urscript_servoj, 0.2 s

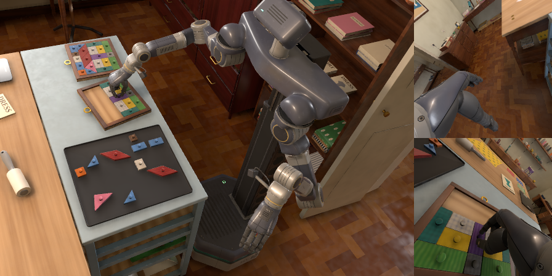R joints 93 70 -99 88 69 -44 1, 459 -469 38, 0 0 -100, 100 -3 0, 4, tips 15 33 124, 16 59 126, 6 45 65, -10 42 57, -22 41 52. L joints 106 38 -61 132 39 -104 17, 310 419 170, 0 0 -100, -87 -50 0, 96, tips 15 12 123, 21 -106 124, 4 -106 125, -13 -107 122, -28 -104 102. Torso joints 616. Base. Camera 848 786 1296, -39 -52 -75, -88 46 14
servoj([1.6189, 1.2196, -1.7288, 1.5383, 1.2126, -0.7656, 0.0122]) # right
rq_move(245) # right
set_thumb([0.015, 0.033, 0.124]) # right
set_index([0.016, 0.059, 0.126]) # right
set_middle([0.006, 0.045, 0.065]) # right
set_ring([-0.010, 0.042, 0.057]) # right
set_little([-0.022, 0.041, 0.052]) # right
servoj([1.8564, 0.6635, -1.0599, 2.3078, 0.6869, -1.8164, 0.2885]) # left
rq_move(0) # left
set_thumb([0.015, 0.012, 0.123]) # left
set_index([0.021, -0.106, 0.124]) # left
set_middle([0.004, -0.106, 0.125]) # left
set_ring([-0.013, -0.107, 0.122]) # left
set_little([-0.028, -0.104, 0.102]) # left
set_torso([0.616])
set_base([0.000, 0.000, 0.0000])

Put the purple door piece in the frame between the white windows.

servoj([1.6201, 1.2219, -1.7274, 1.5422, 1.2129, -0.7687, 0.0144]) # right
rq_move(236) # right
set_thumb([0.015, 0.030, 0.124]) # right
set_index([0.016, 0.062, 0.126]) # right
set_ring([-0.011, 0.042, 0.058]) # right
set_little([-0.021, 0.040, 0.053]) # right
set_base([0.000, 0.000, -0.0001])
